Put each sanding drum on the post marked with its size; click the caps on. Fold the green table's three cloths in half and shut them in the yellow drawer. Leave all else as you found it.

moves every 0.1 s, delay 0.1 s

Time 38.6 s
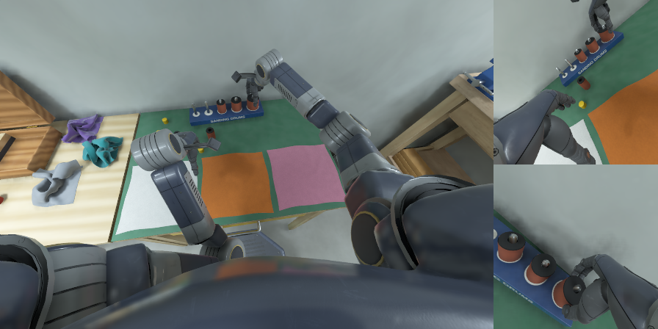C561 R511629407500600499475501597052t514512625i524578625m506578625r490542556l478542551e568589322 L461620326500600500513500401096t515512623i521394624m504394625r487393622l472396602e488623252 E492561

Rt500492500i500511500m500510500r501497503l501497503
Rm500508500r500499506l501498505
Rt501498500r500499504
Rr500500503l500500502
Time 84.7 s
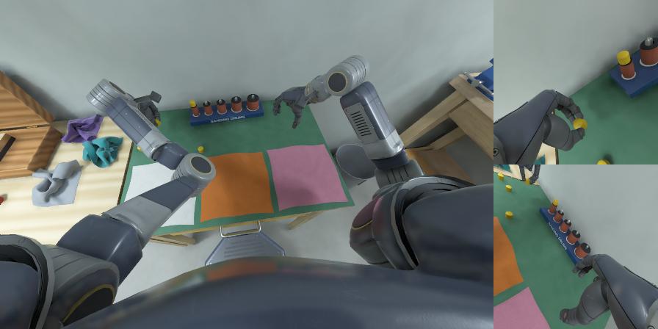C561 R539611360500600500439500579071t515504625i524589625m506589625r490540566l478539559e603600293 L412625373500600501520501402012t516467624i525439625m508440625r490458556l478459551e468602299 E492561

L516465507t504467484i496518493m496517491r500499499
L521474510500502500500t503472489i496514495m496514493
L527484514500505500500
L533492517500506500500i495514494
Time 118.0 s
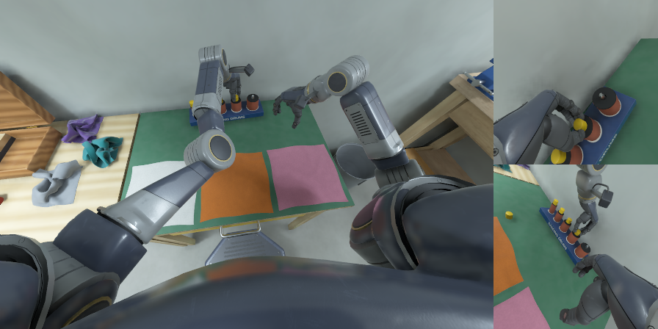C561 R539611360500600500439500579071t515504625i524589625m506589625r490540566l478539559e602600293 L492623404503600498477499403012t514470624i526441627m505444625r490457556l478458551e482583303 E492561

Lt500502500i499496500m500496500
Lt500503500i499496500m500495500
Lt500510499i499488499m500487500r500501502l500502504
Lt501511500i499488499m501486501r500502506l500501503
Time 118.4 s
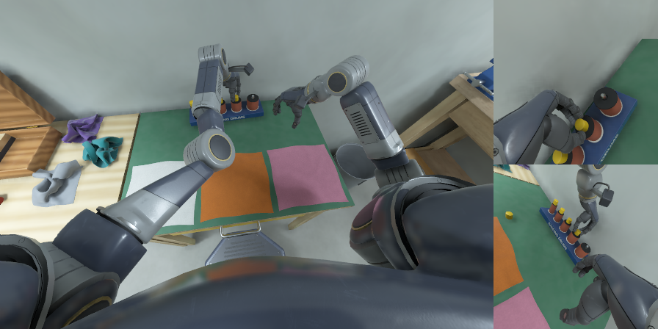C561 R539611360500600500439500579071t515504625i524589625m506589625r490540566l478539559e602600293 L491622404503600498477499403021t514473624i525436627m505439625r490457556l478458551e482583304 E492561

Lt501506500m501489500r500501504l501502506
L500499498l501500503
Lr500500502l500500503
Li500501500l500500502
Li500501500r500500502
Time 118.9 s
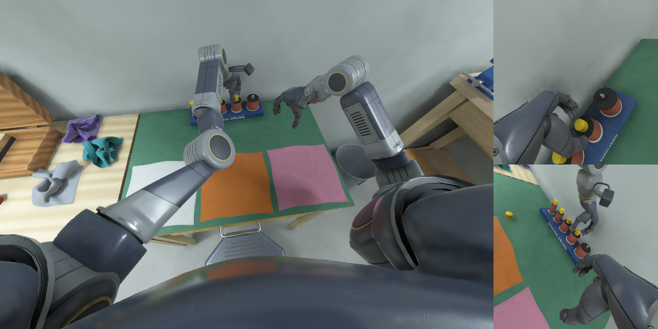C561 R539611360500600500439500579071t515504625i524589625m506589625r490540566l478539559e602600293 L492622404503600498477499403041t515481624i524425626m506426625r490459562l478460557e482583304 E492561

Lr500500502
Lr500500502l501500501
Lr500500502
hold
L499498498r500501501
L499492498r500501501l500501501
L499484498
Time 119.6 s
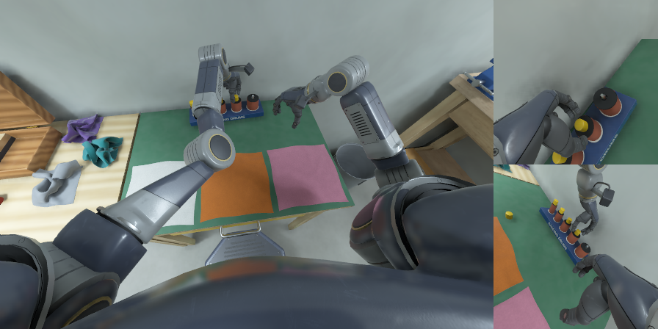C561 R539611360500600500439500579071t515504625i524589625m506589625r490540566l478539559e602600293 L492622404503600498477499403040t515481624i524426626m506426625r490460565l479460559e482583304 E492561

L497476497
L493473495
L483480488500499500500
L473489481500498500500e508509492
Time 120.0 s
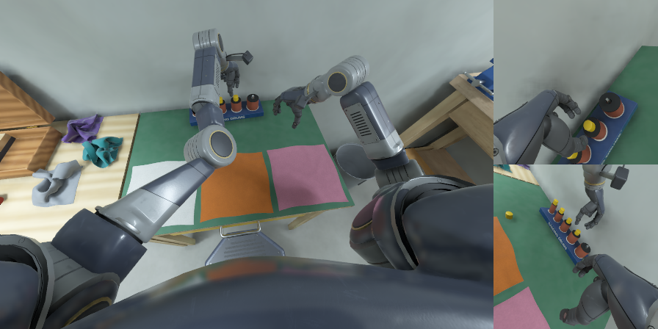C561 R539611360500600500439500579071t515504625i524589625m506589625r490540566l478539559e602600293 L489612403503600498478499403040t515481624i524426626m506426625r490460566l479461560e483580304 E492561

L466496476500497500500
L463499474500497501500
L463501473500497501500
L463501474500497500500
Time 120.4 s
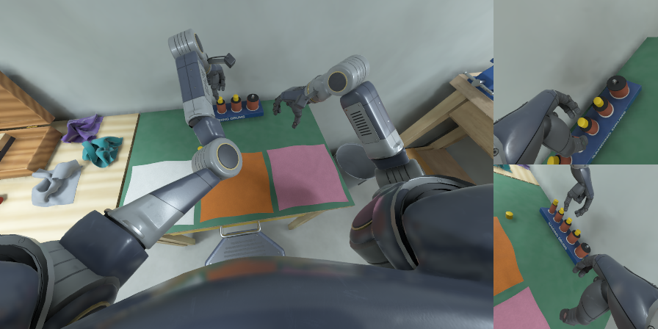C561 R539611360500600500439500579071t515504625i524589625m506589625r490540566l478539559e602600294 L475610393503600499482500402040t515481624i524426626m506426625r490460566l479461560e486586300 E492561

L462501474499497500500
L462501474499497501500e496509497
L462500473500497501500e495508498
L463500473500497500500e493508499
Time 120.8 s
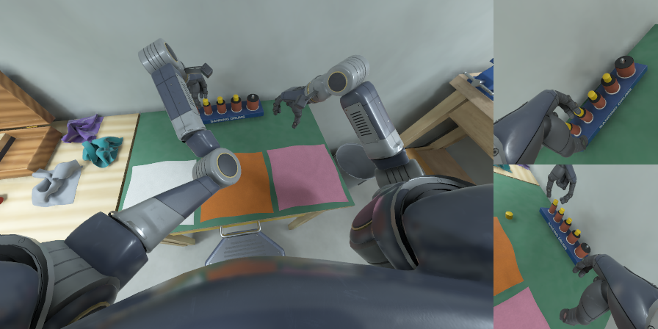C561 R539611360500600500439500579071t515504625i524589625m506589625r490540566l478539559e603600293 L459611382502600500487500401040t515481624i524426626m506426625r490460566l479461560e485593297 E492561

L463500474499497500500e491507501
L462500474499497500500e490506502
L462501474500497501500e489506502
L463501474500497501500
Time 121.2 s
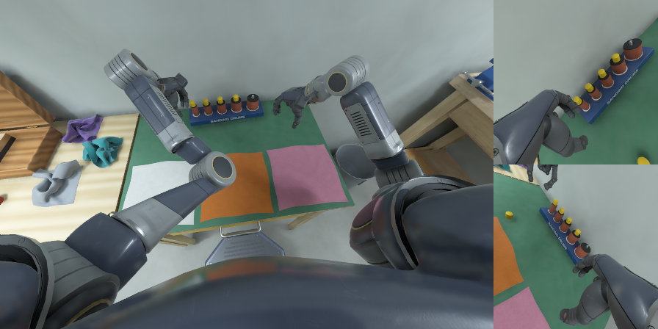C561 R539611360500600500439500579071t515504625i524589625m506589625r490540566l478539559e602601293 L442611371502600500491500400040t515481624i524426626m506426625r490460566l479461560e482596297 E492561

L464500474500497500500
L463500474500497500500
L463500474500497500500
L463500474499497501500e483500507
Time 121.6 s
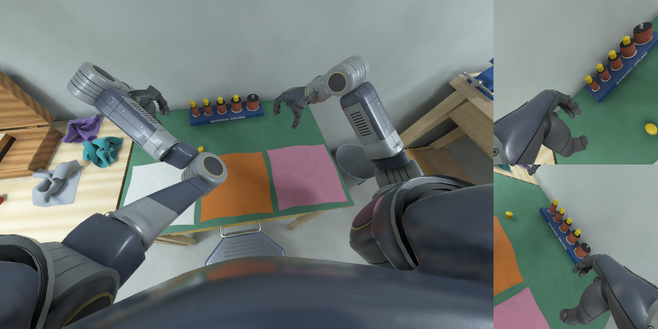C561 R539611360500600500439500579071t515504625i524589625m506589625r490540566l478539559e603601293 L426611360501600500496500400040t515481624i524426626m506426625r490460566l479461560e476599298 E492561

L463500474500497501500e482499508
L464500475500497500500e480500507
L468500478500497500500e481500506
L473500481e484499505
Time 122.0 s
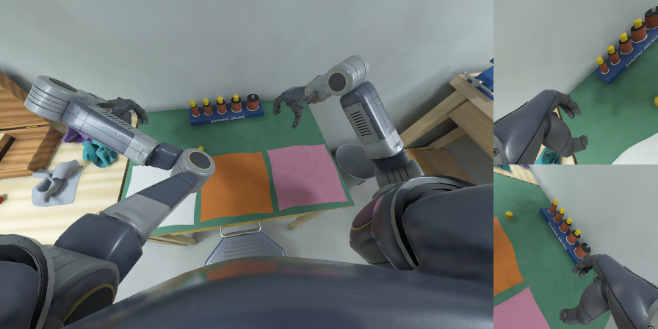C561 R539611360500600500439500579071t515504625i524589625m506589625r490540566l478539559e603601294 L410611349501600500501500400040t515481624i524426626m506426625r490460566l479461560e468600301 E492561

L481500486500498500500
L487500490
L493500494
hold
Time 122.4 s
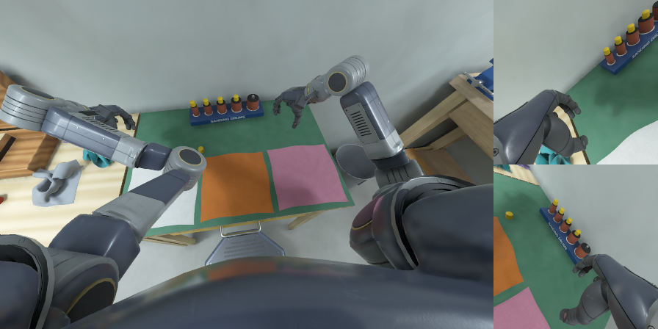C561 R539611360500600500439500579071t515504625i524589625m506589625r490540566l478539559e603600293 L403612344501600500503500400040t515481624i524426626m506426625r490460566l479461560e463599303 E492561

hold
L500499499
L499498500500500501500
L497494501501499501500
L495490503503499502500e494501500
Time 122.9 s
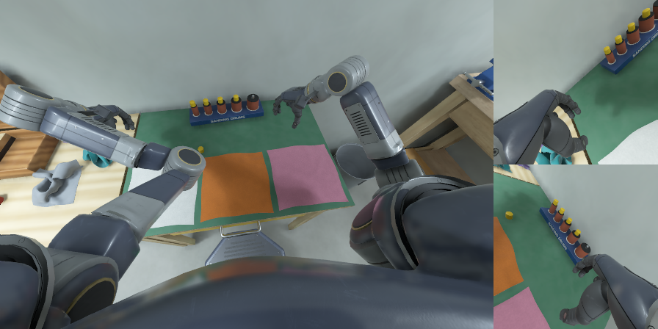C561 R539611360500600500439500579071t515504625i524589625m506589625r490540566l478539559e603600293 L402611344500600500503500400040t515481624i524426626m506426625r490460566l479461560e462599303 E492561

L494485505505499503500e491504499
L493481506506498503500e489504499
L492476508508498504500e486504499
L491472509509498505500e483504499
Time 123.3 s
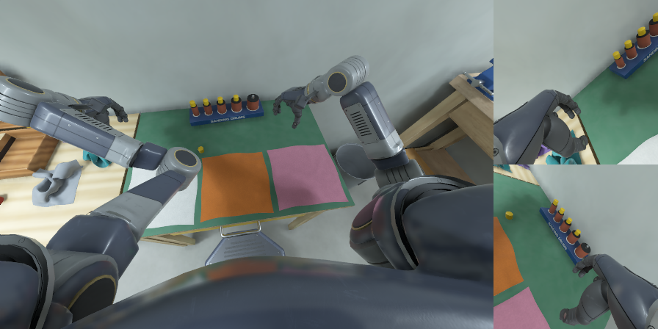C561 R539611360500600500439500579071t515504625i524589625m506589625r490540566l478539559e603601293 L399604347495600508505508400040t515481624i524426626m506426625r490460566l479461560e459600303 E492561

L492469509509499505500e480504499
L494467509510499505500e478504498
L495466509510499505500e475505496
L496466508510500506500e472505495
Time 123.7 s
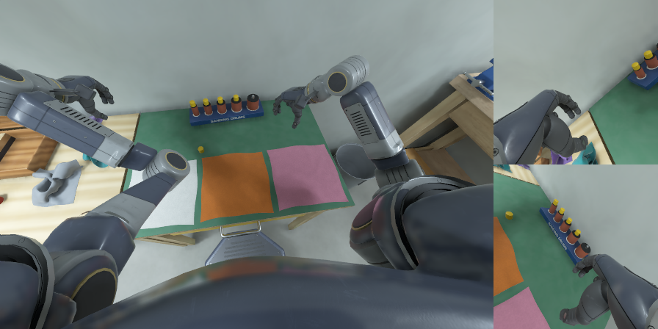C561 R539611360500600500439500579071t515504625i524589625m506589625r490540566l478539559e603600293 L396590353487597522506523403040t515481624i524426626m506426625r490460566l479461560e450602302 E492561

L498467506509501506500e470505493
L500469504508501505500e468504491
L502473503507501505500e466504489
L503479502505502505500e465505486
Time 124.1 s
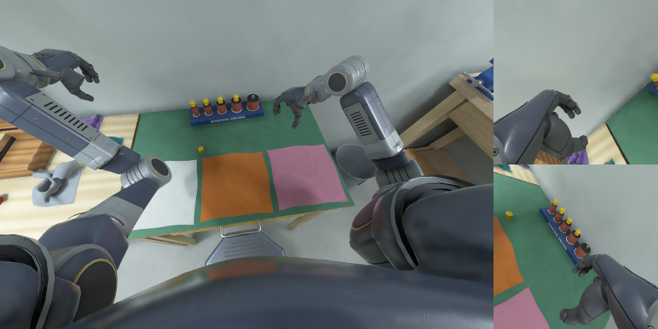C561 R539611360500600500439500579071t515504625i524589625m506589625r490540566l478539559e603601293 L395575356479592534502535406040t515481624i524426626m506426625r490460566l479461560e437604300 E492561

L505485501503502504500e465504484
L507492500502502503500e466503481
L509500499500503501500e467504478
L511508498497504500500e469502477
